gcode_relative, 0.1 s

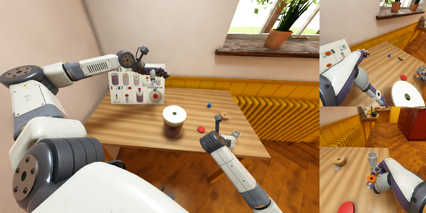R 572 -53 33, 59 22 -78, 35 -94 0, 13, tips 15 27 124, 15 65 125, 7 44 66, -10 40 58, -21 40 53. L 543 331 260, 8 -63 -77, -99 -13 0, 96, tips 15 31 112, 21 -125 112, 4 -125 113, -12 -126 110, -29 -121 89. Base. Head 36 44. Camera 117 48 578, 58 42 -70, 58 -81 0

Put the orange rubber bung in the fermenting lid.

T1 G91 G1 X-5.3 Y11.3 Z17.8 A0.0 B0.5 C3.8 S0.3
T1 M100 (middle) 0.1 0.0 -1.5
T1 M100 (little) -0.2 0.3 -1.1
